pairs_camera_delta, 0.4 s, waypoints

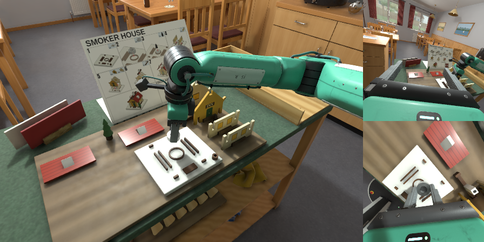R -22 34 628, -11 76 64, -5 -65 76, 34. L -257 96 210, -23 -57 79, 97 -21 12, 110. Base. Camera 525, -1 -77 -64

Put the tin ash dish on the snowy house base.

R: position x=+9 y=+38 z=+9 rotation rx=-0.3 ry=+5.9 rz=+5.1 grip=-8 | L: position x=+0 y=+0 z=+0 rotation rx=+0.0 ry=+0.0 rz=+0.0 | base forward=+0 left=+0 turn_left=+0.0
